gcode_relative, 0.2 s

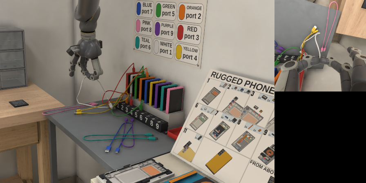R 688 61 143, 16 10 -98, 20 97 13, 0, tips 0 -12 157, 30 95 176, 0 6 160, -30 94 176. Base. Camera -263 -810 473, 80 53 -29, 56 -83 4

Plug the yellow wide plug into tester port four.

G91 G1 X0.6 Y-1.4 Z-17.6 A-0.1 B-0.2 C-5.1 S0.0
